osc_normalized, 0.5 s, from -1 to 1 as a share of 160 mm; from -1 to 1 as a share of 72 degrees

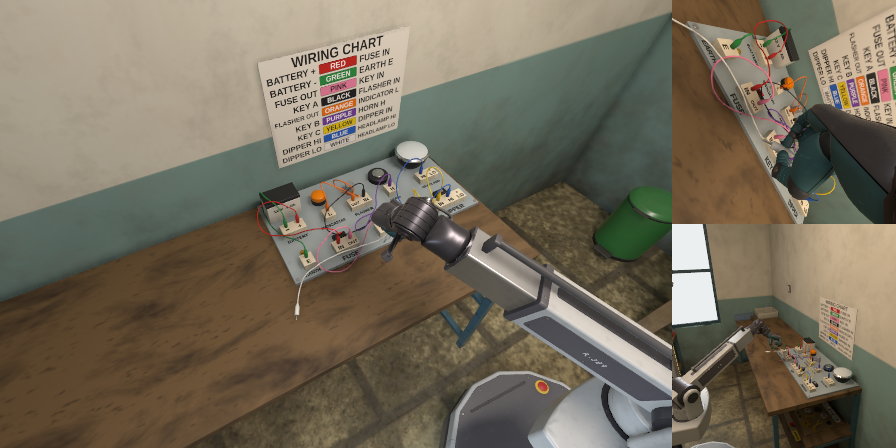R 614 315 153, 7 -40 -91, 96 28 -5, 0, tips 18 37 105, 20 56 103, 7 32 70, -8 29 64, -18 31 57. Base. Camera 158 648 841, 60 -23 -76, -39 -92 -3

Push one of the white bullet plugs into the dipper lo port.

[-0.028, -0.835, 0.008, -0.065, -0.031, 0.102, 1.00, 0.000, 0.000, 0.000, 0.000, 0.000, 0.000, 0.000, 0.000, 0.000, 0.000, 0.000, 0.000, 0.000, 0.000, 0.000, 0.000, 0.000, 0.000]
